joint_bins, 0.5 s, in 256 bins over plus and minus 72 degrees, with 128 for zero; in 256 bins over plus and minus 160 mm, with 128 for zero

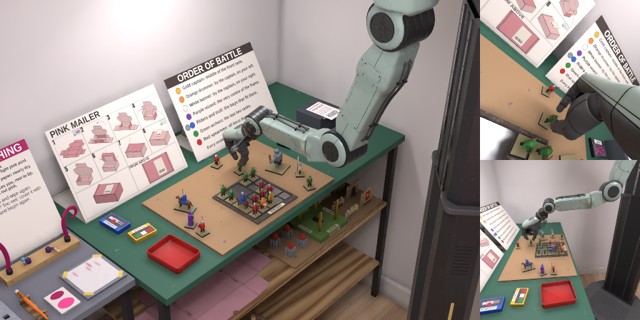R joints 45 14 70 -15 -43 5, 483 -455 66, -10 -20 -98, 68 -73 8, 9, tips 19 37 148, 21 76 150, 8 52 89, -13 48 79. Torso joints 830. Base. Camera 287 1518 1370, 8 -83 -55, -100 -9 -1

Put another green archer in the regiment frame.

128 129 123 127 132 130 19 128 128 128 128 128 128 128 128 128 128 128 128 128 128 128 128
